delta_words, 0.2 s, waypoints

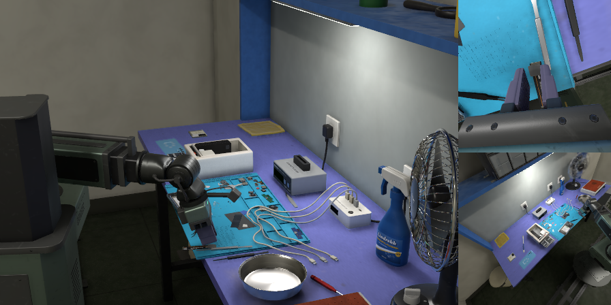R -62 730 1317, 30 96 1, 5 0 -100, 19. Camera 762, 0 36 93, 100 1 0

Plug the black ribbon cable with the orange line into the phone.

R left 38 down 7 near 5 ccw 1 tipleft 9 open 5
